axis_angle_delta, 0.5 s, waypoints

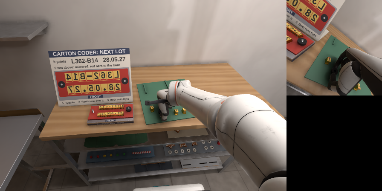R 500 20 8, -2 0 -100, 100 1 -2, 10, tips 25 44 154, 25 88 156, 9 61 98, -14 57 88, -30 56 79. Base. Camera 23 151 593, 73 -5 -68, -7 -100 0

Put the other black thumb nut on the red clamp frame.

position: 0.0 1.2 3.8; rotation: 0.08 0.39 -0.92 0.2; gripper: 0.0; thumb: -0.1 0.1 0.0; index: 0.0 -0.3 0.0; middle: 0.0 0.1 -0.7; ring: -0.1 0.2 -0.7; little: 0.0 0.2 -0.6
base: 0.0 0.0 0.0
